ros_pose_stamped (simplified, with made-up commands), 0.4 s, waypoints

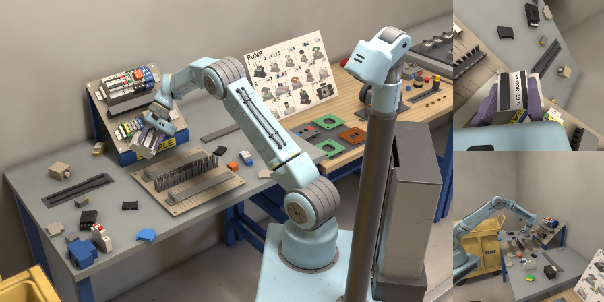R 611 -290 161, 43 60 -68, 76 16 63, 44. Base. Camera 62 1122 1089, 16 -82 -55, -98 -17 -3
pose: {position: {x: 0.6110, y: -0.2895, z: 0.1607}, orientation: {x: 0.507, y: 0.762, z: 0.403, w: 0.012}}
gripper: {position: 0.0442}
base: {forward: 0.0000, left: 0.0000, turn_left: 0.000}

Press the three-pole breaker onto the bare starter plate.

pose: {position: {x: 0.6045, y: -0.2988, z: 0.1607}, orientation: {x: 0.615, y: 0.662, z: 0.427, w: -0.035}}
gripper: {position: 0.0348}
base: {forward: 0.0000, left: 0.0003, turn_left: 0.001}
